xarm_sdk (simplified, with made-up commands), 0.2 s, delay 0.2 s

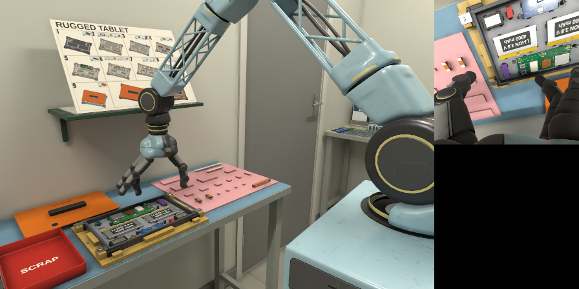R 737 39 87, 0 0 -100, 39 92 0, 126, tips 0 -77 176, 30 125 157, 0 72 178, -30 124 158. Base. Camera -9 570 461, 66 -71 -25, -73 -68 0
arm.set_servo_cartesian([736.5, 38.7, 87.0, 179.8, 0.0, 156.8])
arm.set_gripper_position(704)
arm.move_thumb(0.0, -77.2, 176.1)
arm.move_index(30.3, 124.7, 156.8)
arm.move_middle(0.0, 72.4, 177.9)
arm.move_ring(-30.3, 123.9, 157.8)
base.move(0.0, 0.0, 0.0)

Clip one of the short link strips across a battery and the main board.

arm.set_servo_cartesian([716.3, -3.2, 88.5, 179.8, -0.3, 128.3])
arm.set_gripper_position(561)
arm.move_thumb(0.0, -66.4, 175.4)
arm.move_index(30.3, 123.9, 157.2)
arm.move_middle(0.0, 54.8, 177.9)
arm.move_ring(-30.3, 125.2, 157.3)
